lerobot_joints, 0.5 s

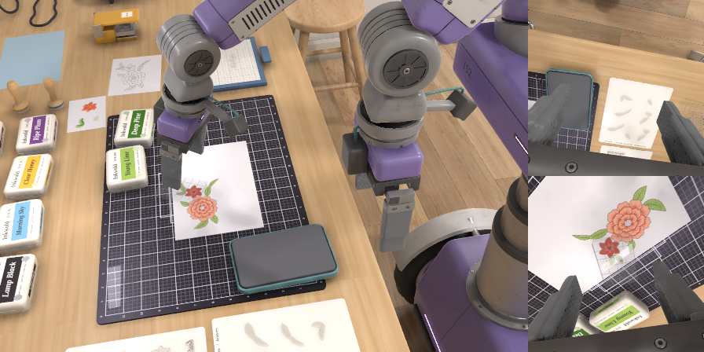R joints -19 79 -19 43 -9 57 48, 649 -41 835, 16 -9 -98, 48 88 0, 77. L joints -20 25 -27 116 -14 41 6, 412 218 945, 0 0 -100, 0 100 0, 94. Torso joints 217. Camera 599 700 1487, -8 -72 -69, -99 15 -5
{"right_j1.pos": -19.3, "right_j2.pos": 79.5, "right_j3.pos": -19.5, "right_j4.pos": 42.5, "right_j5.pos": -9.2, "right_j6.pos": 56.6, "right_j7.pos": 48.1, "right_grip.pos": 82, "left_j1.pos": -19.7, "left_j2.pos": 25.1, "left_j3.pos": -26.9, "left_j4.pos": 115.6, "left_j5.pos": -13.7, "left_j6.pos": 40.8, "left_j7.pos": 5.5, "left_grip.pos": 100, "t1.pos": 217.4}

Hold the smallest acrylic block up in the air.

{"right_j1.pos": -18.3, "right_j2.pos": 82.3, "right_j3.pos": -19.7, "right_j4.pos": 39.9, "right_j5.pos": -9.4, "right_j6.pos": 55.7, "right_j7.pos": 48.2, "right_grip.pos": 82, "left_j1.pos": -19.7, "left_j2.pos": 25.1, "left_j3.pos": -26.9, "left_j4.pos": 115.6, "left_j5.pos": -13.7, "left_j6.pos": 40.8, "left_j7.pos": 5.5, "left_grip.pos": 100, "t1.pos": 217.4}
